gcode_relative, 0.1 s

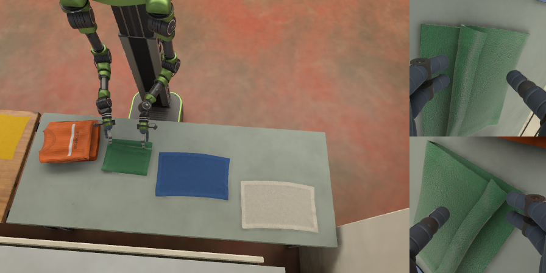R 559 -120 879, 59 -1 -81, -71 -49 -51, 61, tips 0 -40 146, 12 39 147, -12 39 147. L 561 112 879, 59 0 -81, 81 10 58, 62, tips 0 41 146, 12 -39 147, -12 -39 147. Base. Camera 1239 541 2599, -40 -2 -91, -9 100 2

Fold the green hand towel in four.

T1 G91 G1 X-1.7 Y0.0 Z1.9 A0.0 B0.0 C0.0 S69.5
T2 G91 G1 X-0.9 Y0.1 Z1.6 A0.0 B0.0 C0.0 S69.6
